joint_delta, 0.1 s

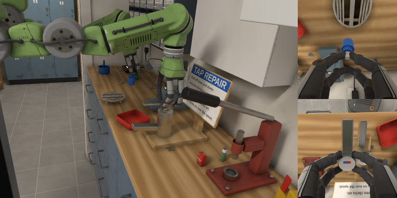R joints -4 5 77 25 129 136 32, 571 -159 183, 0 0 -100, -19 98 0, 16, tips 20 -16 144, 18 16 144, -18 17 144, -18 -19 145. L joints 12 -29 76 68 140 122 40, 508 277 159, 29 2 -96, -6 100 0, 4, tips 18 10 146, 18 -10 146, -18 -5 145, -18 5 145. Torso joints 847. Base. Camera 379 -820 477, 17 91 -39, 98 -16 6

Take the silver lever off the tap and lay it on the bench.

R546465487518532451487486t499532479i500454465m500453464r500550463 L500497515490498503499496t500479489i500532480m500527483r500473483 T496 B500500500
